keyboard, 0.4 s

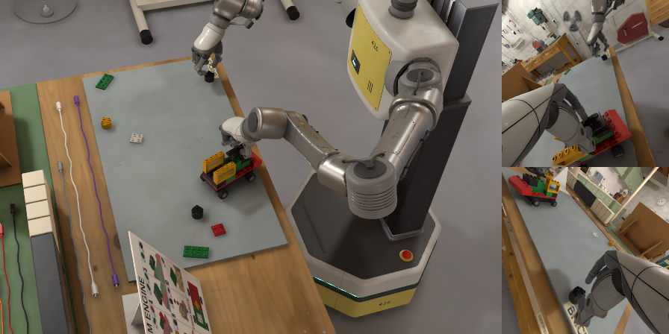R -73 1471 1646, 0 100 0, -66 0 -75, 17, tips 16 27 122, 17 74 123, 7 47 80, -11 44 72. L 22 1403 1254, 0 100 1, 68 1 -74, 6, tips 17 -34 122, 19 -65 124, 7 -48 68, -11 -47 60. Base. Camera 1518, 3 76 65, 100 -4 0

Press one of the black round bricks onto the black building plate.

R> f13 x9 thumb 1 5 0 index 1 -6 0 L> a2 f11 s1 x6
